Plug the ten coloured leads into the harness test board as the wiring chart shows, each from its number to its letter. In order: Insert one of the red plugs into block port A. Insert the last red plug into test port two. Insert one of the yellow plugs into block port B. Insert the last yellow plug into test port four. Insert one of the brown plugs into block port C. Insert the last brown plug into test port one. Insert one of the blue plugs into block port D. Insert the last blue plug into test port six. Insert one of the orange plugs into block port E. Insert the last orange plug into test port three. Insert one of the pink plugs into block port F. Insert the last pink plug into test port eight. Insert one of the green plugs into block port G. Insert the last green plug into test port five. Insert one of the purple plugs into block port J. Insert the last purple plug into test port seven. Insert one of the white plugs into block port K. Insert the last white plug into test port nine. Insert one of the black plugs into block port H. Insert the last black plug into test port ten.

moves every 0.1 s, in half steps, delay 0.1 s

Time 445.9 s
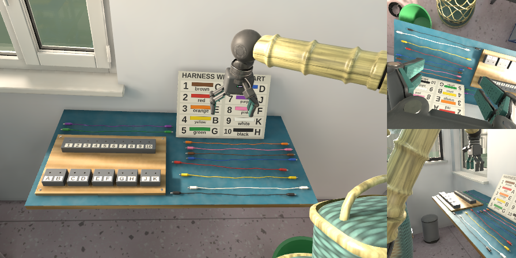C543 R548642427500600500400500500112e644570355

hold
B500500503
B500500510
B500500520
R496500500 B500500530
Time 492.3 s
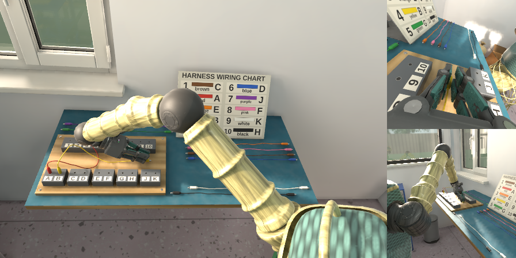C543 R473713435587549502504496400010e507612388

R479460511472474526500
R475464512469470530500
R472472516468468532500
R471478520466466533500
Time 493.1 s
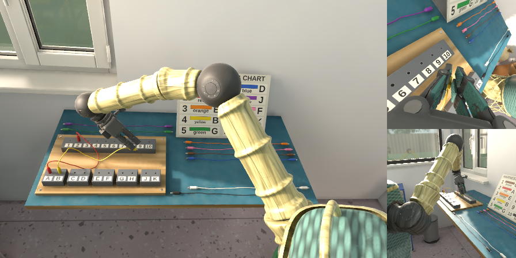C543 R463702441559580505551467420010e531601404

R466498527466466533500
R466500527466468533500e550540566
R464500528466468533500
R464504528466468533500
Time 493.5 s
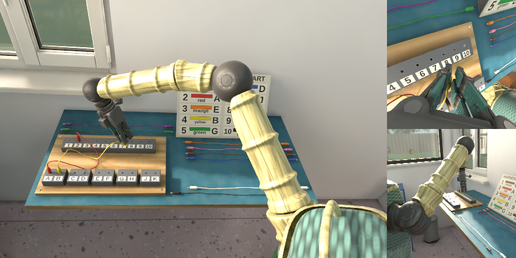C543 R454701447535593493579466450010e542606417

R462504528465466536500
R462504528465466536500
R458506530466468533500
R454508530469470530500
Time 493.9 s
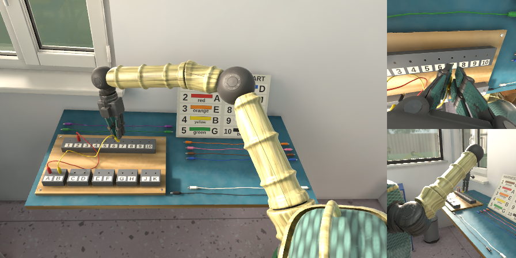C543 R446701453516596475596479480010e547619428

R445510529476474525500
R436512528480480519500
R435514522484486515500
R441518513490492508500
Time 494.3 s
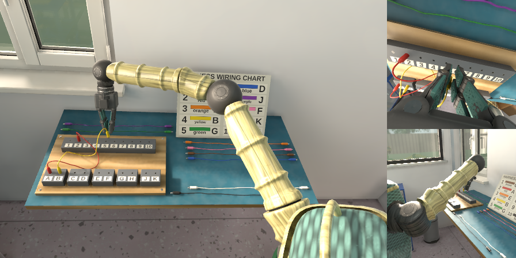C543 R434702460505591458600495502010e539635432

R455516505495496504500
R465514499
R479510496
R491508493
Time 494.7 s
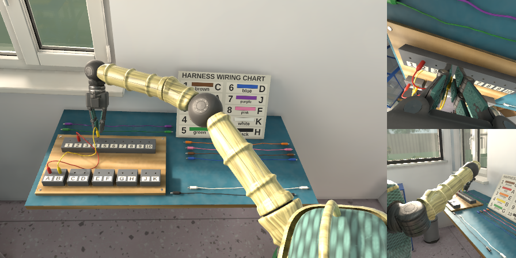C543 R424706462503589454600500506010e526645429

R500504494
hold
hold
hold
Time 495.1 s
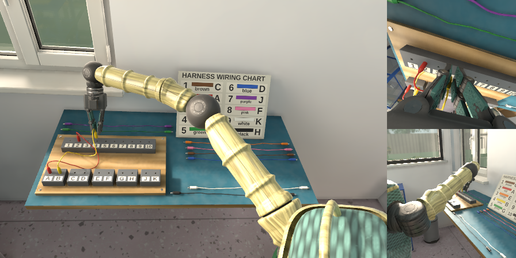C543 R423707461503589454600500506010e526646428

R499500498
R499504498501498502500
R499508498
R499510498501498502500
R497512499501498502500
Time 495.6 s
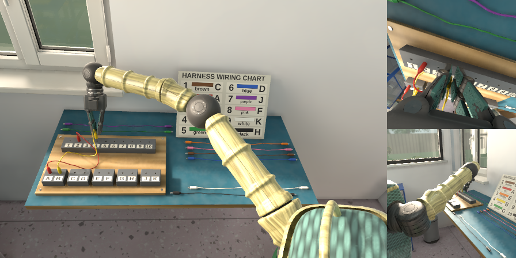C543 R423708461503589454600500507010e526646428

R499512498
R499510498
R500508500
R500510500
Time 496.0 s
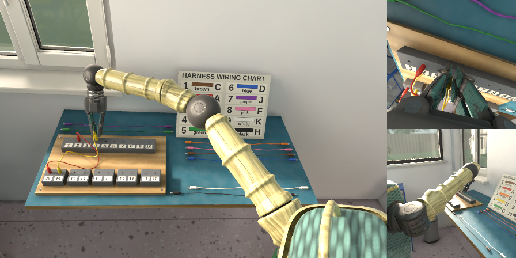C543 R423710461502589454600501508010e526647429

R500510500
R500512500
R499514498
R499516498
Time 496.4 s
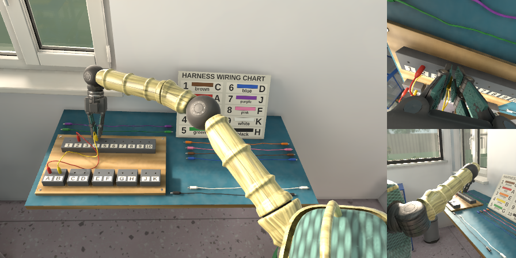C543 R423711461502589454600501508010e526647429

R499520498
R500522500
R500524500
R499520498
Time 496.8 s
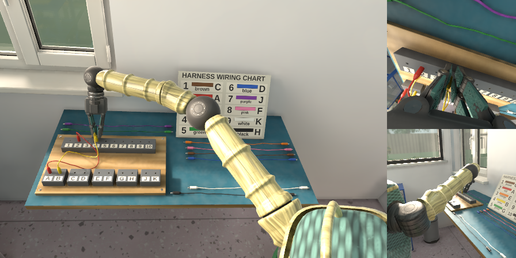C543 R423713461502589454600502508010e526648429

R499524498
R499526498
R498502501502500499500
hold
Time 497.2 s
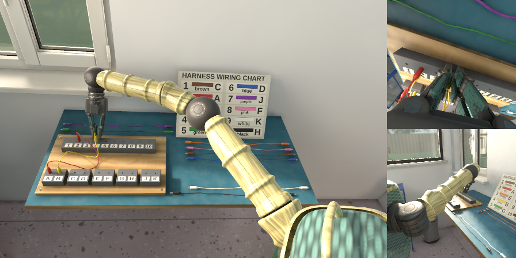C543 R423713461502588453600502508011e525649429

R499500498
hold
hold
hold
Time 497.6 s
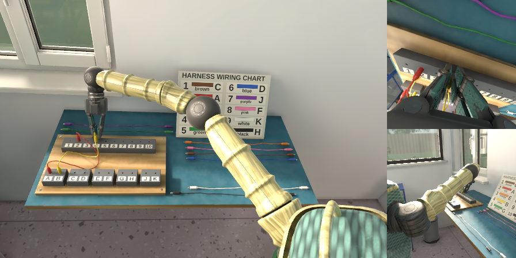C543 R423713461502589454600502508010e526648429

R499500498502498499500
R499498498
hold
R499496498
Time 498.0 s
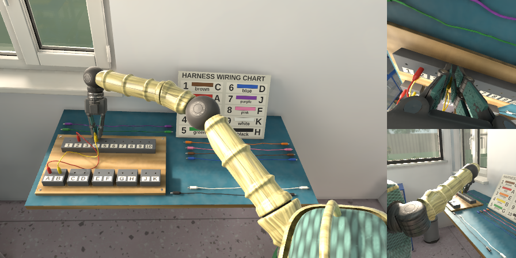C543 R423713461503589455600501509010e525648429

hold
hold
R499496498500500500510
R499496498500500500507
hold
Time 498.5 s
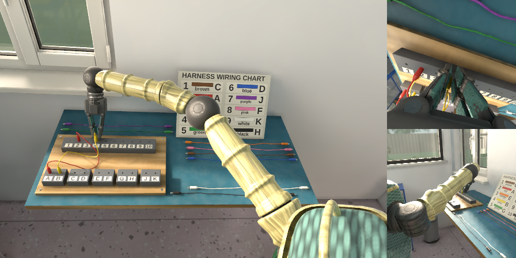C543 R422712461503589455600501509016e525647429

hold
R500498500
R501490502
R502480504500504500500
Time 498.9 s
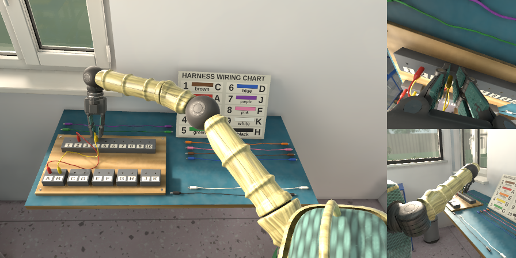C543 R422712461503589455600501509018e525647429

R507464506502510499500
R516450507503514497500
R530440505506522493500
R546440503508530493514
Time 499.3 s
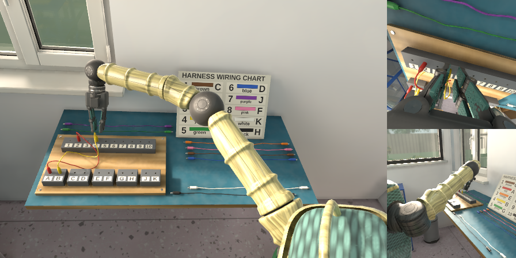C543 R425704462501590456600499500018e528643429

R570444502510538492500
R592456497510542492500
R609472493509544490500
R622484492511544489500
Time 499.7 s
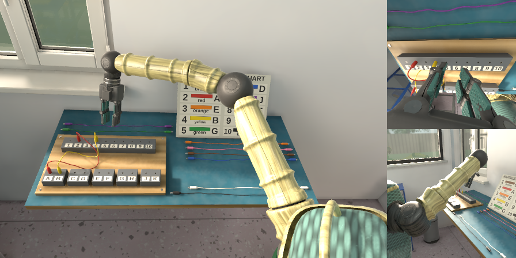C543 R441694463494593463596494471032e549625433

R627490489511544489500e643434502
R629492489511546489500
R629494489511546489500
R627498488510544487500
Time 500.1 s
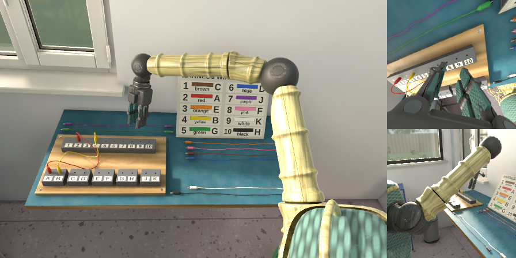C543 R469692461490596474579492440032e580610433

R622504487510544487500
R620516488510546487500
R616528488510546487500e584462462
R607542487512544487500e566464460
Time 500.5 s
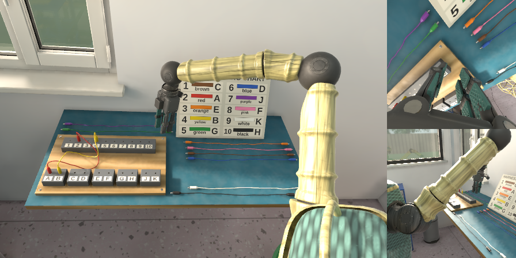C543 R495694458490598485554493416032e605599427

R599556488512544487500
R592562487510544487500
R580564489509538490500
R565560491509532490500
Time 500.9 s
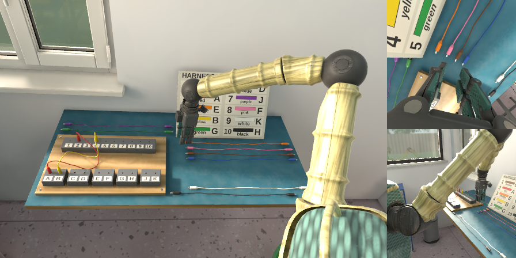C543 R516707456494600495523497403032e617592419

R549550493505524491500
R535538495504516494500e490490491
R521526498503510497500
R508514499
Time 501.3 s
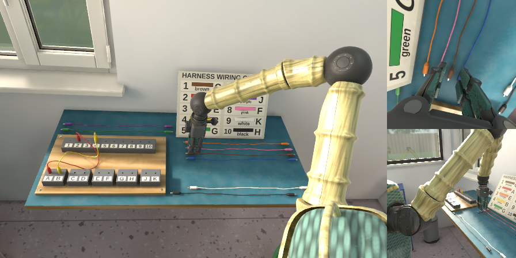C543 R526717454498600500507500400032e615587415

R499504498
R499500498
hold
hold
R500502500500500500486
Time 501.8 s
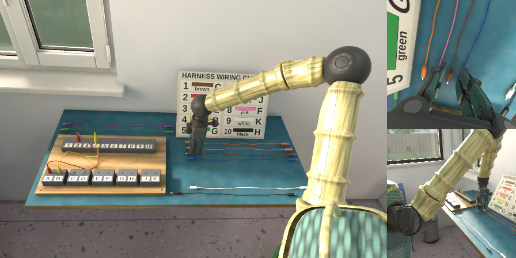C543 R527718454499600500506500400032e615587414

R500506500
R498508501
R499510503
R501512502
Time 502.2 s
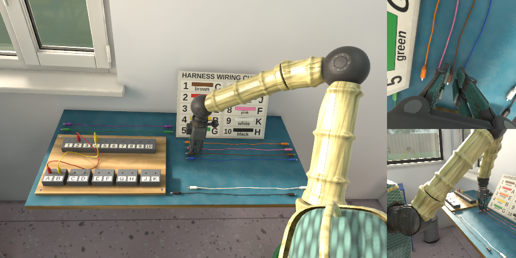C543 R527719455499600500506500400018e614588415

R500512500499500498500
R500510500
R500510500
R500510500
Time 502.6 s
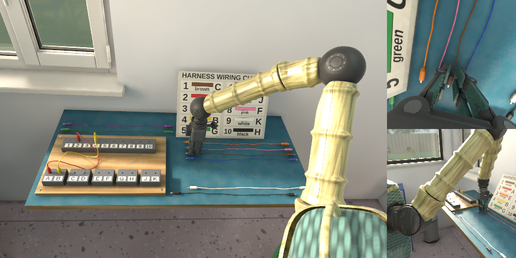C543 R527722455500600500506500400018e612589416

R500510500
R499510498
R499508498
hold
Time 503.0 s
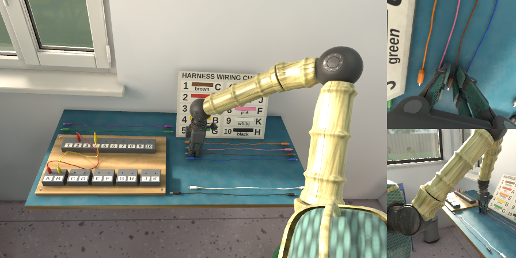C543 R527724455500600500506500400018e611589417

hold
R500498500502500499482
hold
R499500498
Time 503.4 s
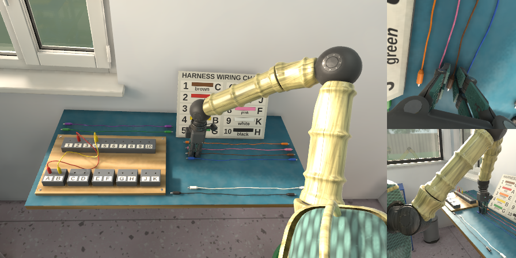C543 R527725455500600500506500400017e610589417

hold
hold
hold
R499492498
R497484497502498499500
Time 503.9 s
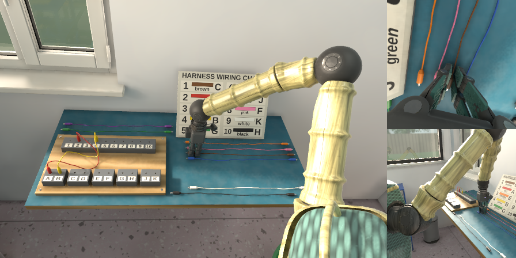C543 R527725455500600500506500400011e610589417

R484470493505494496500
R471456488509490490500e465470473
R456440481516486485500e439456456
R441430476522480480500e416444437
